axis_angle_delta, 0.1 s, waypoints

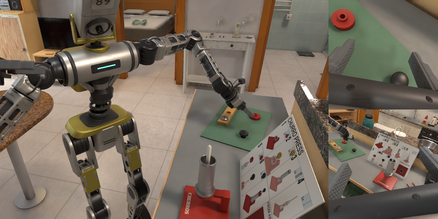R 253 -263 513, 43 90 -11, 83 -34 43, 110. L 349 615 127, 39 63 -67, 85 -53 0, 88. Base. Camera 946 -384 737, -68 54 -49, 62 79 0

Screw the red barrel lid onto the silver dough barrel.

right position: 0.0 -0.1 0.0
left position: -3.6 9.7 -4.1; rotation: 0.10 -0.04 0.99 13.2
base: 0.0 0.0 0.0
